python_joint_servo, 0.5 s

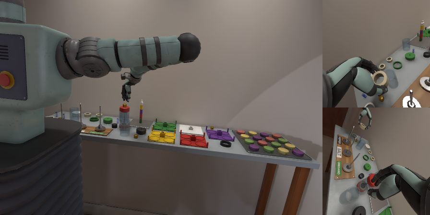R joints 52 99 -57 136 92 -46 31, 369 -255 1046, 0 0 -100, 77 64 0, 16, tips 12 25 104, 20 54 105, 5 54 105. L joints 73 77 -82 127 63 -46 96, 436 150 1020, -6 -37 -93, -98 18 0, 38, tips 13 -13 105, 20 -63 105, 5 -64 105. Torso joints 316. Base. Camera -522 -515 1244, 97 9 -24, 11 -99 8
right.servo_j([0.911, 1.726, -0.992, 2.375, 1.597, -0.797, 0.542])
right.gripper.move(0.016)
right.move_thumb(0.012, 0.025, 0.104)
right.move_index(0.020, 0.054, 0.105)
right.move_middle(0.005, 0.054, 0.105)
left.servo_j([1.283, 1.339, -1.427, 2.223, 1.097, -0.804, 1.667])
left.gripper.move(0.038)
left.move_thumb(0.013, -0.013, 0.105)
left.move_index(0.020, -0.063, 0.105)
left.move_middle(0.005, -0.064, 0.105)
torso.move(0.316)
base.move(0.000, 0.000, 0.000)

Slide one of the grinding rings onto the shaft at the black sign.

right.servo_j([0.911, 1.724, -0.993, 2.374, 1.597, -0.798, 0.543])
right.move_thumb(0.013, 0.026, 0.104)
right.move_index(0.020, 0.053, 0.105)
right.move_middle(0.005, 0.055, 0.105)
left.servo_j([1.297, 1.327, -1.416, 2.379, 1.101, -0.847, 1.653])
left.gripper.move(0.023)
left.move_thumb(0.013, -0.020, 0.104)
left.move_index(0.020, -0.061, 0.105)
left.move_middle(0.005, -0.060, 0.104)
